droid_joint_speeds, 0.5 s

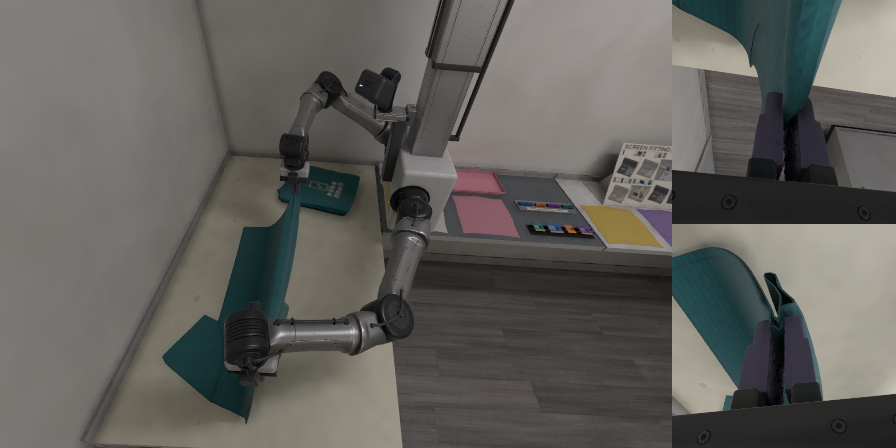R joints 122 2 -105 91 -57 78 -9, 437 96 240, -1 0 -100, -100 0 1, 6. L joints 86 76 -57 63 75 -116 -107, 429 710 241, 0 0 -100, -100 0 0, 6. Torso joints 216. Base. Camera 297 921 935, -1 -69 -72, -100 -5 7

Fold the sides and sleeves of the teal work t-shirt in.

[0.01, 0.01, 0.01, -0.12, 0.03, 0.08, -0.10, 0.93, 0.26, -0.09, -0.25, -0.13, 0.00, -0.01, -0.02, 0.93, -0.001, 0.000, 0.000, 0.000]
